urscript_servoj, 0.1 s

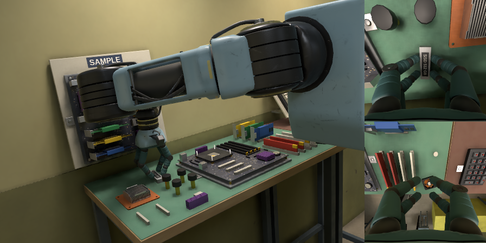R joints 95 82 -91 123 -88 93 -49, 385 -325 126, 0 0 -100, 0 -100 0, 16, tips 19 -16 131, 19 16 131, -19 16 131, -19 -17 131. L joints 82 45 -93 89 -96 81 126, 518 219 24, 0 0 -100, 14 99 0, 20, tips 19 18 131, 19 -18 131, -19 -18 131, -19 18 131. Torso joints 689. Base. Camera -227 592 350, 82 -54 -22, -57 -82 -11
servoj([1.6550, 1.4356, -1.5904, 2.1549, -1.5283, 1.6162, -0.8529]) # right
rq_move(218) # right
set_thumb([0.019, -0.016, 0.131]) # right
set_index([0.019, 0.016, 0.131]) # right
set_middle([-0.019, 0.016, 0.131]) # right
set_ring([-0.019, -0.017, 0.131]) # right
servoj([1.4276, 0.7846, -1.6236, 1.5503, -1.6713, 1.4103, 2.2021]) # left
rq_move(210) # left
set_thumb([0.019, 0.018, 0.131]) # left
set_index([0.019, -0.018, 0.131]) # left
set_middle([-0.019, -0.018, 0.131]) # left
set_ring([-0.019, 0.018, 0.131]) # left
set_torso([0.689])
set_base([0.000, 0.000, 0.0000])

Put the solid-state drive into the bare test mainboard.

set_thumb([0.018, -0.016, 0.131]) # right
set_index([0.019, 0.017, 0.131]) # right
set_ring([-0.019, -0.016, 0.131]) # right
rq_move(234) # left
set_thumb([0.019, 0.013, 0.131]) # left
set_index([0.019, -0.012, 0.131]) # left
set_middle([-0.019, -0.013, 0.131]) # left
set_ring([-0.019, 0.012, 0.131]) # left
set_base([0.000, 0.000, 0.0001])
